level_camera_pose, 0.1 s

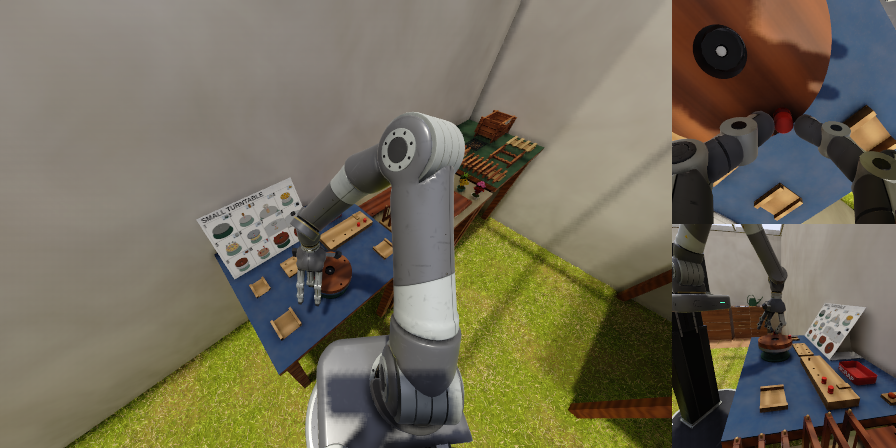R -84 775 412, 0 100 -9, -11 -9 -99, 16, tips 0 -20 175, 30 99 175, 0 19 178, -30 99 175. Base. Camera 1703, 0 75 66, 100 0 0
R479694353500600491489491401016t500500500i500500500m500500500r500500500 B500500500

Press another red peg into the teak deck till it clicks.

R481689355500600491489491401035t500489500i500515491m500511500r500515491
